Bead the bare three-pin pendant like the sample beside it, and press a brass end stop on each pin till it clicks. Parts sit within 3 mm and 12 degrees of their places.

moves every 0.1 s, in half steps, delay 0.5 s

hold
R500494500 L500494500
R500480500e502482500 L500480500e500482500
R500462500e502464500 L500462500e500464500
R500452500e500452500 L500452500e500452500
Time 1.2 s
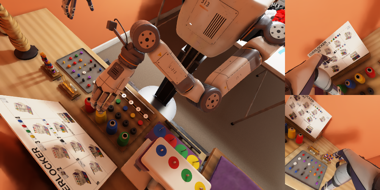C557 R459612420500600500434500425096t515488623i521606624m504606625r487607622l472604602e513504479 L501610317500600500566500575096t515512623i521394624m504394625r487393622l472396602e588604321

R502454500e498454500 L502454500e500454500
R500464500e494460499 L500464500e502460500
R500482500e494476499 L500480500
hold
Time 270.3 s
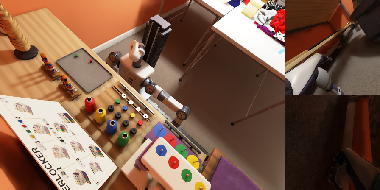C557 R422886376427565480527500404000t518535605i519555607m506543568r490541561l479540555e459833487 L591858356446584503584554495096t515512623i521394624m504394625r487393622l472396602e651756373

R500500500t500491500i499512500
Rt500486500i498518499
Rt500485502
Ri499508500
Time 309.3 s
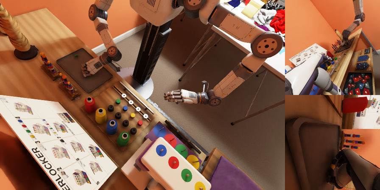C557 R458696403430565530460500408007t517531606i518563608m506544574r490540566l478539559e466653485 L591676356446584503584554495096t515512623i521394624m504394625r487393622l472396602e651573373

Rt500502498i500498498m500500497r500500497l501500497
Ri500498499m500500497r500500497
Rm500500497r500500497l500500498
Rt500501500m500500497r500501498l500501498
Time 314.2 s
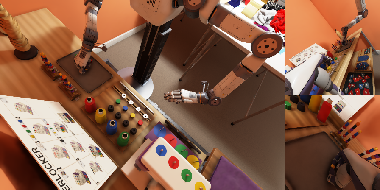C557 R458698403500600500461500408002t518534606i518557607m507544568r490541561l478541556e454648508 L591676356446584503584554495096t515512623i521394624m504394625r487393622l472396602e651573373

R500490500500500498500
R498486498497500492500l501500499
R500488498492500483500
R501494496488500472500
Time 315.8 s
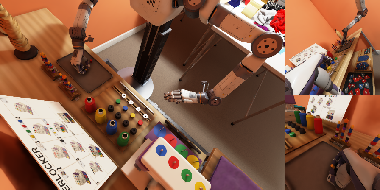C557 R459696399546586480461500408002t518534606i518558608m507544568r490541561l479540555e449643513 L591676356446584503584554495096t515512623i521394624m504394625r487393622l472396602e651573373

hold
hold
hold
R500500498
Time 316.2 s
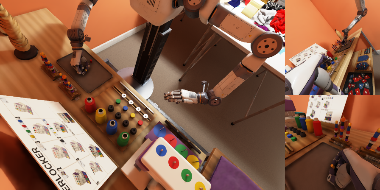C557 R459697399553582477460500408002t518534606i518558608m507544568r490541561l479540555e448643513 L591676356446584503584554495096t515512623i521394624m504394625r487393622l472396602e651573373

R500502498
hold
R500502500
R500502500
hold
R500504500
R500500500
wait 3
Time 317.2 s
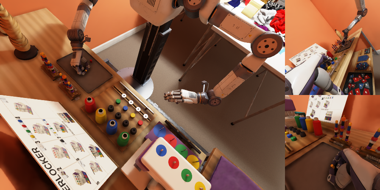C557 R459697399552582477460500408002t518534606i518558608m507544568r490541561l479540555e448643513 L591676356446584503584554495096t515512623i521394624m504394625r487393622l472396602e651573373

hold
hold
hold
R500502500502498502500
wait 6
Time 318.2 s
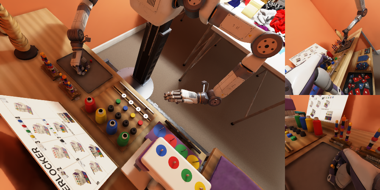C557 R459697399552583478461500408002t518534606i518558608m507544568r490541561l479540555e448643513 L591676356446584503584554495096t515512623i521394624m504394625r487393622l472396602e651573373

hold
Ri500499500
Rt499500500i500499500
R500502498t500498500i500502500
Rt500495500i499504499
Rt500491501i499510499m500500502r500500502l500500501
Rl500499503
Rt500495501m500500504r500500504l500498504
R502502500500500500500t500497500m500500504r500500504l500498504
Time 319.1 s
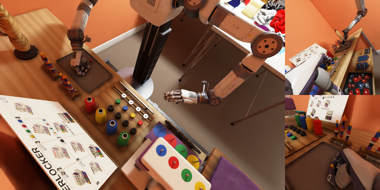C557 R459697399552583478461500408002t517534606i518558608m507544568r490541561l479540555e448643513 L591676356446584503584554495096t515512623i521394624m504394625r487393622l472396602e651573373

Rr500500504l500500504
Rt499499499r500500504
R500502500t499501500
Rt500503500
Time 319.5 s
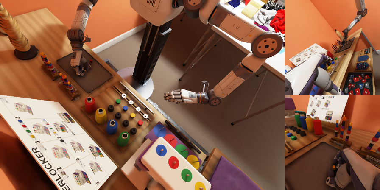C557 R459697399552583478461500408012t517527607i518565607m507544569r490541561l479540555e448643513 L591676356446584503584554495096t515512623i521394624m504394625r487393622l472396602e651573373

Rl501500500
hold
Rr499500500
hold
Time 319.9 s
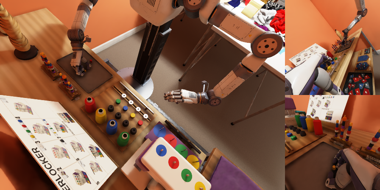C557 R460697399551583478461500408017t517523607i517568607m507544574r490540566l479539560e448643513 L591676356446584503584554495096t515512623i521394624m504394625r487393622l472396602e651573373

Rr500500499l500500499
hold
R500500500l500500499
R500498502r500500499
R500496502l500500499
R498494500
R498494500
R498492500
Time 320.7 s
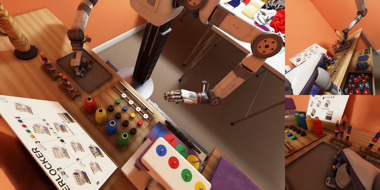C557 R459697399551583478461500408014t517526606i517568607m507544574r490540567l479539560e448643513 L591676356446584503584554495096t515512623i521394624m504394625r487393622l472396602e651573373

R500490500
R498490500
R498488500500500502500
R498488500501498506500
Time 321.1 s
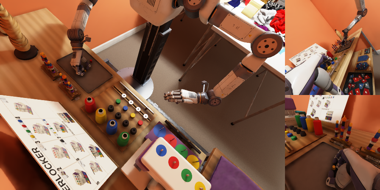C557 R459697399552583478461500408014t517526606i517568607m507544574r490540566l479539559e448643513 L591676356446584503584554495096t515512623i521394624m504394625r487393622l472396602e651573373

R500486500504490517500
R500484500506482527500
R502484498508478531500
R502484498508478533500
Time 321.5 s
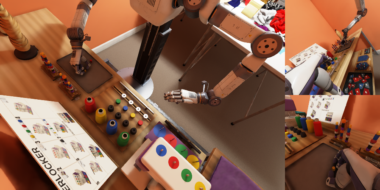C557 R459695399552583478461500408014t517526606i517568607m507544574r490540566l479539559e448642513 L591676356446584503584554495096t515512623i521394624m504394625r487393622l472396602e651573373

R502484498506480531500
R502484500506482531500
R502488500506484527500
R502490500505484525500
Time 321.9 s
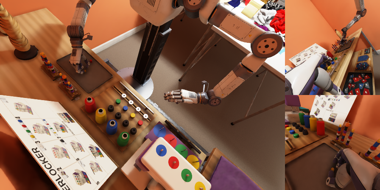C557 R459692399542590484468498405014t517526606i517568607m507544574r490540566l479539559e446641512 L591676356446584503584554495096t515512623i521394624m504394625r487393622l472396602e651573373

R502492500505486521500
R500490500503488519500
R502492500504490517500
R502494500504490515500
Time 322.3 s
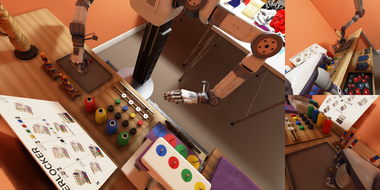C557 R458689399523597493482497402014t517526606i517568607m507544574r490540566l479539559e444639509 L591676356446584503584554495096t515512623i521394624m504394625r487393622l472396602e651573373

R500496500502492512500
R500496500503494508500
R500498500501496506500
R500498500
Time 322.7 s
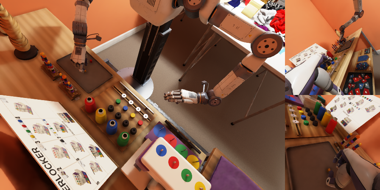C557 R458688399509600497491498400014t517526606i517568607m507544574r490540566l479539559e442638507 L591676356446584503584554495096t515512623i521394624m504394625r487393622l472396602e651573373

hold
hold
hold
R500494500
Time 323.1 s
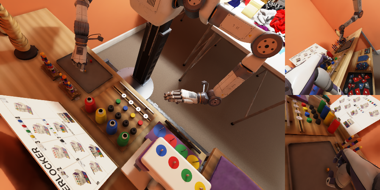C557 R458687400502600500496500400014t517526606i517568607m507544574r490540566l479539559e441638505 L591676356446584503584554495096t515512623i521394624m504394625r487393622l472396602e651573373

R500488500
R500488500
hold
hold
hold
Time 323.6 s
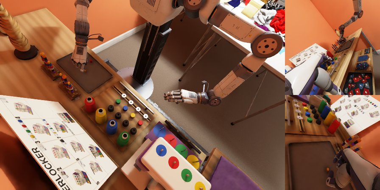C557 R458687400501600500497500400014t517526606i517568607m507544574r490540566l479539559e441638505 L591676356446584503584554495096t515512623i521394624m504394625r487393622l472396602e651573373

Rt500499501i500501503m500500501
Rt501494509i500508511m499501512
Rt500480516i501522517m498514535
Rt499470515i505528513m499537546
Rt500470507i505526505m501557536
Rt499482501i505514500m502546515
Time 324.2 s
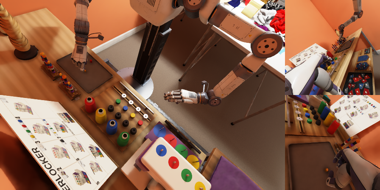C557 R458685400501600500497500400015t517526606i517568607m507544574r490540566l479539559e441637505 L591676356446584503584554495096t515512623i521394624m504394625r487393622l472396602e651573373

Rt498492498i503506499m501527501
Rt498497499m500510499
hold
hold
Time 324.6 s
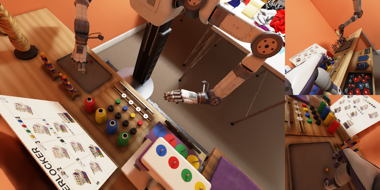C557 R458685400501600500497500400066t517501624i520596625m505568619r490540566l479539559e441637505 L591676356446584503584554495096t515512623i521394624m504394625r487393622l472396602e651573373

hold
R500498502502500502500t500516502i500486501m500489500
Ri500484501m500488499
R500498502t500513500i500487500m500489499
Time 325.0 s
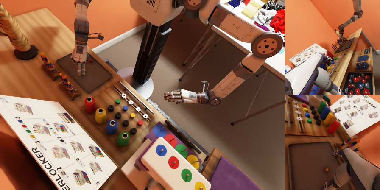C557 R458685400501600500497500400096t515488623i524605624m506606625r490540566l479539559e441637505 L591676356446584503584554495096t515512623i521394624m504394625r487393622l472396602e651573373

Rt500509499i500488500m500488500
Rt500511499i500487500m500487500
Rt500514500i500488500m500488500
Rt500512500i500488500m500488500
Rt500510500i500488500m500488500
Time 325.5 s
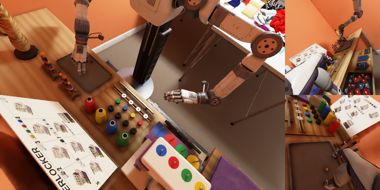C557 R458685400500600500497500400077t515502625i524591625m506596625r490540566l479539559e441637505 L591676356446584503584554495096t515512623i521394624m504394625r487393622l472396602e651573373

Rt500509500i500493500m500489500
Rt500509500i500495500m500490500
Rt500501500m500499500r500500499
Rt500502500i500498500m500496500r500501500
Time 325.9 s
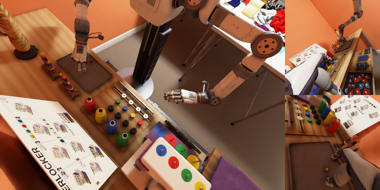C557 R458685400500600500497500400048t515516624i524576625m506581625r490540566l479539559e441637505 L591676356446584503584554495096t515512623i521394624m504394625r487393622l472396602e651573373

Ri500498500m500499500
R500510500t500504499i499498499m500497499r500501498l500500498
R500524500t500502500i500499500m500499500r500499500l500500501
R500536500t500504499i500498499m500498499r500500498l500500499
